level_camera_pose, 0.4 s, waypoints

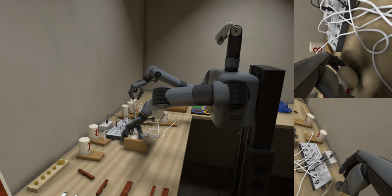R -68 402 1490, -13 99 5, -95 -11 -28, 20, tips 17 29 123, 25 65 125, 6 65 124, -13 40 67. L -69 577 1178, -3 78 -63, 95 -18 -27, 75, tips 17 -2 124, 28 -94 124, 6 -92 125, -13 -40 66. Base. Camera 607, 1 26 97, 100 -3 0
R483600623487599505405489472020t500500500i500500500m500500500r500500500 L483644545497578437595482473075t500500500i500500500m500500500r500500500 B500500500

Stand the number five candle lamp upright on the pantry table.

Rt500499500i500501500r500499499 L483645544498577437595480474060t500492500i499509500m500508500r500500499
